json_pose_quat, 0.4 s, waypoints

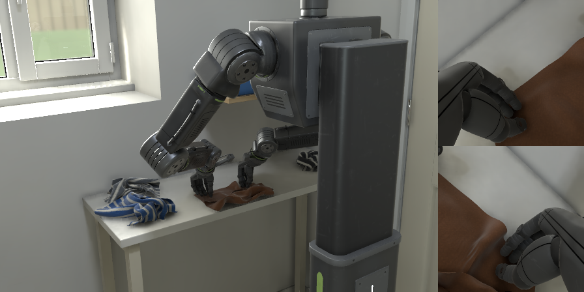R 475 -92 813, -4 7 -100, 100 0 -4, 9, tips 12 28 104, 18 50 105, 4 50 105, -10 51 102, -23 53 92. L 487 50 813, -5 -17 -98, -99 10 3, 10, tips 12 -28 105, 18 -50 105, 3 -50 104, -10 -51 102, -24 -53 92. Base. Camera -798 792 1420, 82 -50 -29, -53 -85 -3
{"right": {"position": [0.475, -0.092, 0.813], "rotation": [0.037, -0.706, -0.707, -0.011], "gripper": 0.009, "thumb": [0.012, 0.028, 0.104], "index": [0.018, 0.050, 0.105], "middle": [0.004, 0.050, 0.105], "ring": [-0.010, 0.051, 0.102], "little": [-0.023, 0.053, 0.092]}, "left": {"position": [0.487, 0.050, 0.813], "rotation": [0.075, 0.669, -0.738, 0.048], "gripper": 0.010, "thumb": [0.012, -0.028, 0.105], "index": [0.018, -0.050, 0.105], "middle": [0.003, -0.050, 0.104], "ring": [-0.010, -0.051, 0.102], "little": [-0.024, -0.053, 0.092]}, "base": [0.000, 0.000, 0.000]}

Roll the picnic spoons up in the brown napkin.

{"right": {"position": [0.489, -0.093, 0.811], "rotation": [0.038, -0.706, -0.707, -0.010], "gripper": 0.011, "thumb": [0.013, 0.028, 0.104], "index": [0.018, 0.051, 0.105], "middle": [0.003, 0.052, 0.107]}, "left": {"position": [0.499, 0.052, 0.811], "rotation": [0.077, 0.669, -0.738, 0.047], "gripper": 0.011, "thumb": [0.013, -0.028, 0.105], "index": [0.018, -0.051, 0.105], "middle": [0.003, -0.053, 0.106], "ring": [-0.011, -0.051, 0.102]}}
